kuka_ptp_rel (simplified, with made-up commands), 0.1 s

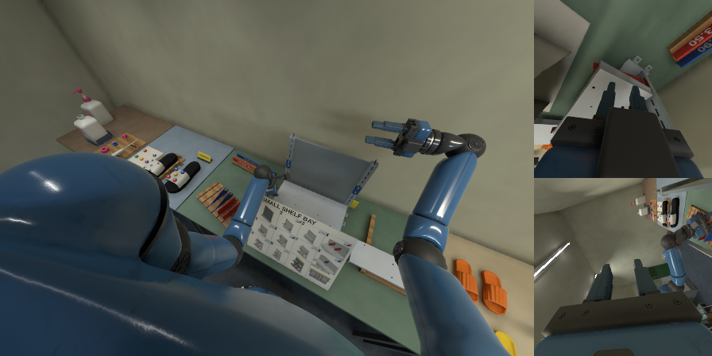R joints 4 49 75 94 -101 -142, 631 -35 591, -13 99 -5, -7 -6 -100, 40. L joints 8 11 93 9 -85 111, 575 246 153, 34 -12 -93, 84 48 24, 28. Torso joints 807. Base. Camera 97 36 926, 54 29 -79, 48 -88 0

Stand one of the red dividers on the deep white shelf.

R: PTP_REL {A1 0.03, A2 -0.04, A3 0.09, A4 0.03, A5 -0.01, A6 0.04}
L: PTP_REL {A1 3.39, A2 -1.07, A3 0.74, A4 1.74, A5 0.02, A6 0.33}
